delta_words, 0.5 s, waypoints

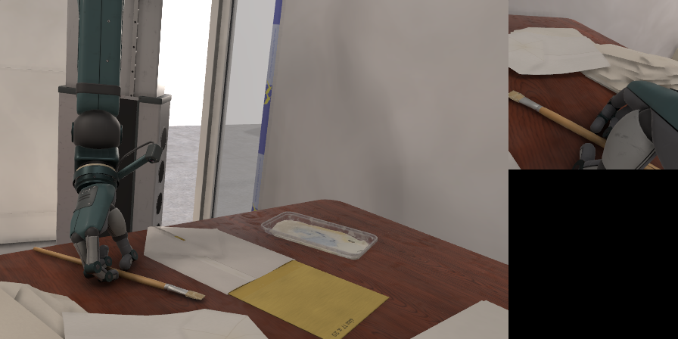R -151 336 653, 47 87 -13, -27 0 -96, 10, tips 17 27 106, 18 60 108, 6 43 74. Camera 1072, 3 24 97, 99 -11 0

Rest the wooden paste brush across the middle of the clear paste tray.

R right 1 away 1 tipaway 0 close 3t499498500i501491500m500500500
